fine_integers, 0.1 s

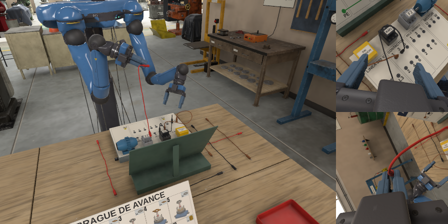R 579 -136 527, 67 60 -44, -38 -23 -90, 11. L 555 79 215, 16 -59 -79, -97 -26 0, 94. Base. Camera 1334 -754 846, -60 61 -51, 72 69 -2
57916,-13603,52677,-18377,9227,-4789,1052,55505,7934,21489,21007,-16076,7180,9382,0,0,0

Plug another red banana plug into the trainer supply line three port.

57382,-7841,54679,-17733,9548,-4159,0,55502,7939,21495,21002,-16073,7186,9382,20,6,2
